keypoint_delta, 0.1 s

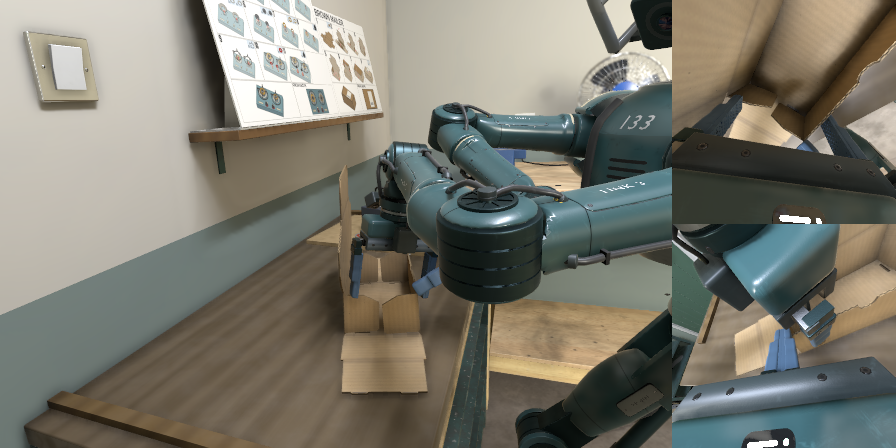R 117 280 633, -84 54 8, 22 20 95, 0. L 69 293 659, -17 99 -2, 96 17 21, 110. Base. Camera 1165, -2 26 97, 100 7 0

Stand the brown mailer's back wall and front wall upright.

R518485500504509495506510504 L495517502508495498515508499 B500500500
